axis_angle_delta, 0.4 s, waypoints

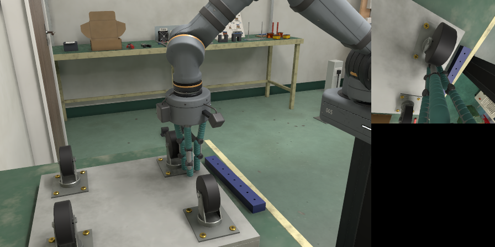R 545 -31 827, -4 -9 -100, -38 -92 10, 19. Base. Camera 754 651 1215, -26 -90 -36, -96 29 -2

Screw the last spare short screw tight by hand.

position: -0.8 0.0 0.0; rotation: 0.00 0.00 1.00 48.8; gripper: 1.9
base: 0.0 0.0 0.0
